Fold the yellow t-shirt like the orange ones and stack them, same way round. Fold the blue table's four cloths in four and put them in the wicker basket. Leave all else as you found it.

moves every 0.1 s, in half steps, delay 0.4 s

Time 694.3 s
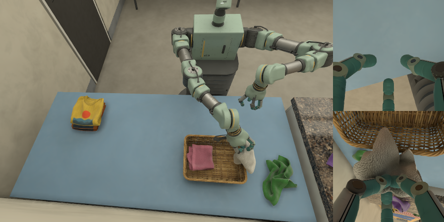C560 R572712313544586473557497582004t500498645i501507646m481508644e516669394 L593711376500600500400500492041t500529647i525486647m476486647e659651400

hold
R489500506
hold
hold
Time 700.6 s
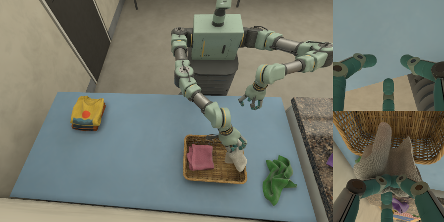C560 R564711315543586474557496582004t500498645i501507646m481508644e506667393 L593711376500600500400500492041t500529647i525486647m476486647e659651400

R514522503496500491500
R500526506
R485530506500500494500
R468532506
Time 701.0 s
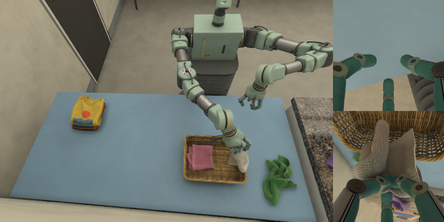C560 R570714314547584473557495582004t500498645i501507646m481508644e509670393 L593711376500600500400500492041t500529647i525486647m476486647e659651400

R453534505503498497500
R443538507505498502500
R438546506507498506500
R439552508508500510500
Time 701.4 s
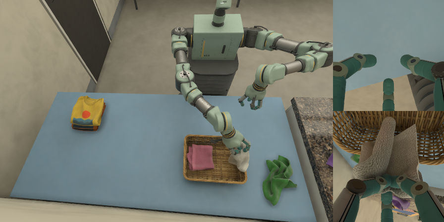C560 R571718314549582472557494582004t500498645i501507646m481508644e507674392 L593711376500600500400500492041t500529647i525486647m476486647e659651400

R441554507509500512500
R443556508507500514500
R447558507506500515500
R452556508504500518500
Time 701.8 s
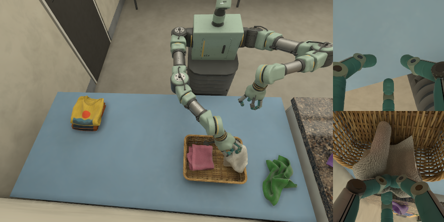C560 R562725314549584475556492583004t500498645i501507646m481508644e501677392 L593711376500600500400500492041t500529647i525486647m476486647e659651400

R455552506504502518500
R462546506504502518500
R468540506504502518500
R474532505504502516500
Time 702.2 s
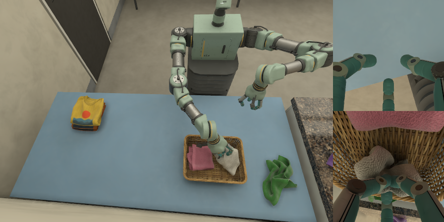C560 R553735315542588478556493582004t500498645i501507646m481508644e499681392 L593711376500600500400500492041t500529647i525486647m476486647e659651400

R481524505504502516500
R488518507502500512500
R490512508502500510500
hold
